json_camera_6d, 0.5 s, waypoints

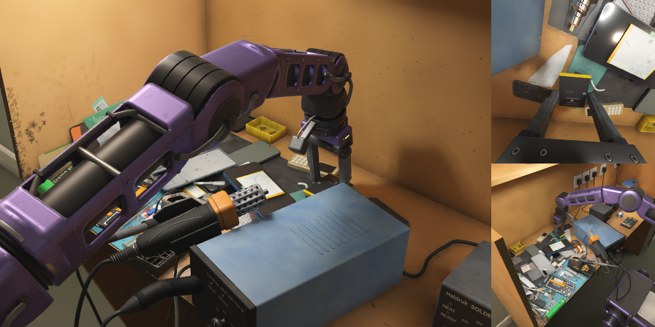R 153 34 1182, 14 73 67, -73 -38 57, 56. Camera 1493, 1 -84 -54
{"arm": {"position": [0.153, 0.034, 1.182], "rotation": [-0.670, 0.563, -0.484, -0.730, -0.381, 0.568], "gripper": 0.056}}

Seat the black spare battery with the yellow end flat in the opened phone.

{"arm": {"position": [0.044, -0.006, 1.170], "rotation": [-0.670, 0.562, -0.485, -0.730, -0.381, 0.568], "gripper": 0.046}}
